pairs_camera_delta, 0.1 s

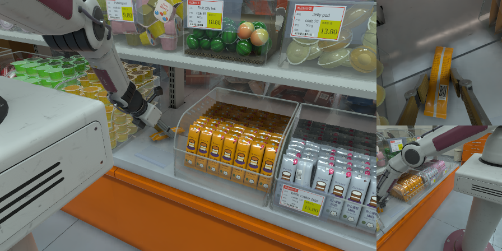R -86 22 1075, 41 44 80, 76 31 -57, 45. Camera 554, 0 -88 -48

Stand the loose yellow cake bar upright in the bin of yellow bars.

position x=-14 y=+7 z=-13 rotation rx=-0.2 ry=+0.0 rz=+0.1
